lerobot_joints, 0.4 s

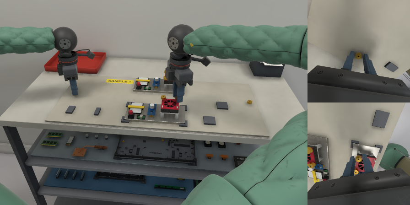R joints 114 45 -114 111 -77 78 -61, 728 -188 74, 1 0 -100, -85 -53 -1, 24. L joints 99 50 -101 108 94 -84 -3, 750 230 23, 0 0 -100, -87 -49 0, 28. Torso joints 483. Camera -11 -280 569, 79 19 -58, 24 -97 1
{"right_j1.pos": 114.1, "right_j2.pos": 44.9, "right_j3.pos": -114.2, "right_j4.pos": 111.0, "right_j5.pos": -77.3, "right_j6.pos": 77.6, "right_j7.pos": -60.6, "right_grip.pos": 22, "left_j1.pos": 98.8, "left_j2.pos": 49.6, "left_j3.pos": -100.6, "left_j4.pos": 108.2, "left_j5.pos": 94.0, "left_j6.pos": -84.3, "left_j7.pos": -2.8, "left_grip.pos": 26, "t1.pos": 482.7}

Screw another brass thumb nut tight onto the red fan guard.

{"right_j1.pos": 111.3, "right_j2.pos": 45.7, "right_j3.pos": -110.5, "right_j4.pos": 110.9, "right_j5.pos": -78.4, "right_j6.pos": 79.7, "right_j7.pos": -112.8, "right_grip.pos": 22, "left_j1.pos": 98.8, "left_j2.pos": 49.6, "left_j3.pos": -100.6, "left_j4.pos": 108.2, "left_j5.pos": 94.0, "left_j6.pos": -84.3, "left_j7.pos": -2.8, "left_grip.pos": 26, "t1.pos": 482.7}
